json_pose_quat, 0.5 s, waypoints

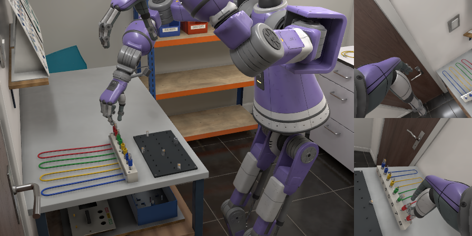R 515 -150 109, -1 -1 -100, 84 54 -1, 10, tips 15 29 124, 15 65 126, 7 44 74, -10 41 66. L 536 209 497, 0 0 -100, -100 0 0, 96, tips 15 12 123, 21 -106 124, 4 -106 125, -13 -107 122. Base. Camera 765 1156 773, -31 -84 -45, -94 35 -1
{"right": {"position": [0.515, -0.150, 0.109], "rotation": [0.002, -0.480, -0.877, 0.006], "gripper": 0.010, "thumb": [0.015, 0.029, 0.124], "index": [0.015, 0.065, 0.126], "middle": [0.007, 0.044, 0.074], "ring": [-0.010, 0.041, 0.066]}, "left": {"position": [0.536, 0.209, 0.497], "rotation": [0.001, 0.707, -0.707, 0.002], "gripper": 0.096, "thumb": [0.015, 0.012, 0.123], "index": [0.021, -0.106, 0.124], "middle": [0.004, -0.106, 0.125], "ring": [-0.013, -0.107, 0.122]}, "base": [0.000, 0.000, 0.000]}

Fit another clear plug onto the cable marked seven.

{"right": {"position": [0.517, -0.150, 0.110], "rotation": [0.000, -0.185, -0.983, 0.001]}}
